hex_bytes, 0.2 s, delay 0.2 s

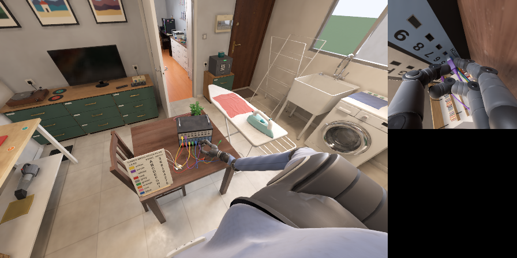R 45 920 766, -81 8 58, -30 80 -53, 0, tips 0 -13 168, 15 11 176, -15 -25 119. Base. Camera 1736, 0 69 72, 100 0 0

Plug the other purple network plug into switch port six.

8187EC81A7FD7E17EBFFF800800800800800800800800800800800800
